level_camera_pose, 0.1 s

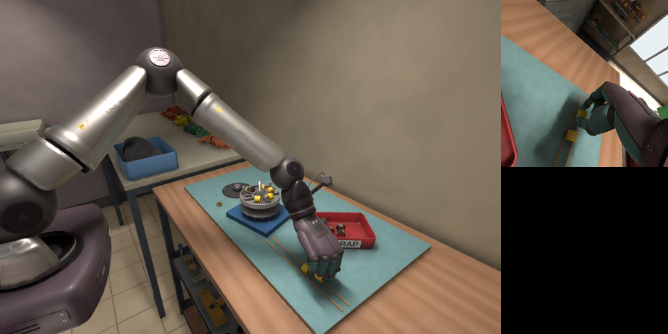R 146 453 427, 0 100 0, 53 0 -85, 4, tips 15 33 124, 16 59 125, 7 44 69, -10 40 61, -21 40 55. Base. Camera 502, -1 41 91, 100 3 0
R536613357500600500553500415004t500500500i500500500m500500500r500500500l500500500 B500500500

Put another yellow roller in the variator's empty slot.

R531604366500600500549500413000t501514496i502486495m500500497r500500497l500500499
